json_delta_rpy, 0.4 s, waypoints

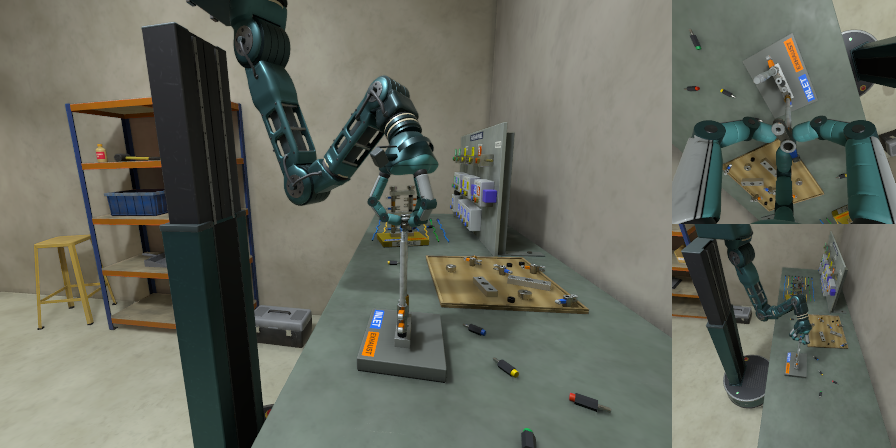R 421 -195 218, 1 -3 -100, -53 85 -4, 20, tips 0 -18 136, 17 10 136, -16 9 136. Base. Camera 422 -765 342, -22 95 -20, 97 22 -3

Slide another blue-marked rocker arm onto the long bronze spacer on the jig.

{"arm": {"position": {"x": 0.2, "y": -0.1, "z": -11.6}, "grip": 0.12, "thumb": {"thumb_x": 0.0, "thumb_y": 0.6, "thumb_z": -0.2}, "index": {"index_x": -1.8, "index_y": -0.9, "index_z": -1.1}, "middle": {"middle_x": 1.4, "middle_y": -0.6, "middle_z": -0.8}}, "base": {"forward": -0.1, "left": 0.0, "turn_left": 0.0}}
